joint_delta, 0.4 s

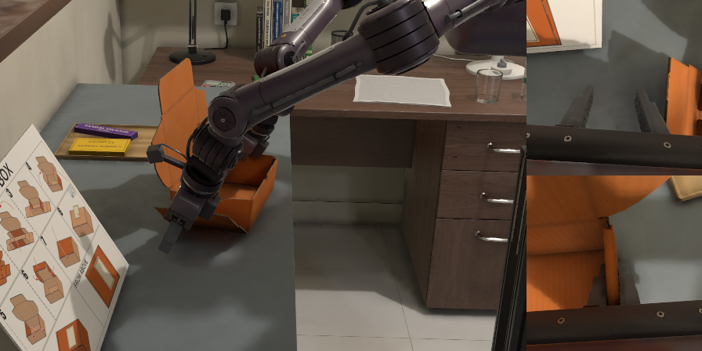R joints 63 19 -102 74 -42 -46 140, 568 -66 28, 52 -8 -85, -14 -99 0, 9. L joints 71 52 -104 72 -32 -1 104, 608 324 66, 42 -18 -89, -14 -98 14, 50. Torso joints 834. Base. Camera 348 1621 739, 7 -92 -39, -100 -9 2

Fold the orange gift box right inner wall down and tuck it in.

R476471481440549518470498 L500488500480496510499500 T498 B500500500
